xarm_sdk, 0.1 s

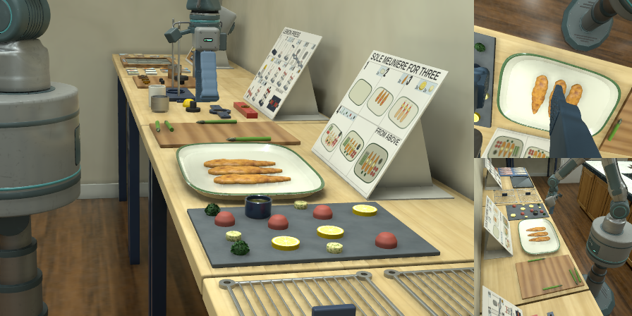R 410 -290 186, 0 0 -100, 13 99 0, 90. Base. Camera 38 -1731 430, 29 93 -25, 96 -29 3
arm.set_servo_cartesian([409.6, -290.0, 185.6, -179.9, 0.2, 172.8])
arm.set_gripper_position(847)
base.move(0.0, 0.0, 0.0)

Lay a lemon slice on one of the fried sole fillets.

arm.set_servo_cartesian([409.4, -290.5, 185.4, -179.9, 0.2, 172.8])
base.move(-3.8, -52.1, 0.0)
